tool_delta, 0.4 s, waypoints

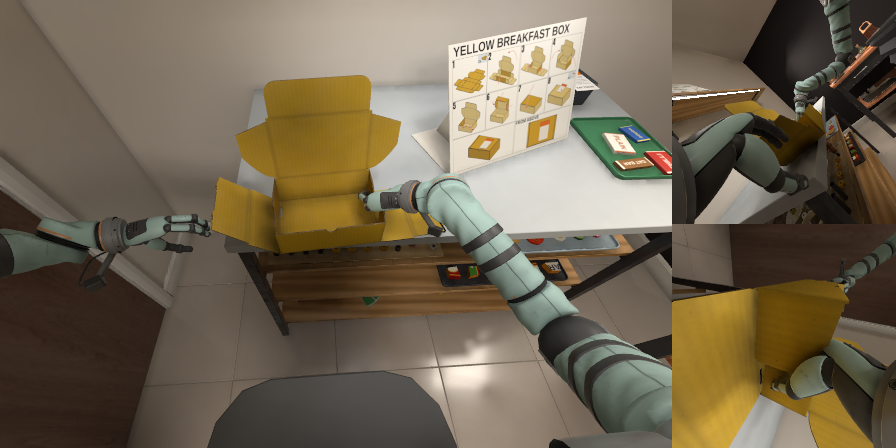R 87 512 443, -14 64 75, -98 0 -18, 0, tips 12 35 104, 18 44 105, 2 44 105. L -277 485 306, 62 76 20, -72 65 -25, 50, tips 12 -8 104, 18 -71 105, 3 -71 105. Base. Camera 1403, 1 81 58, 100 -1 0

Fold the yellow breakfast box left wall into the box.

R502500502500499500500t506536476i497473483m502488493 L431473513500499500501t500500501i500500500m500500500 B500500500
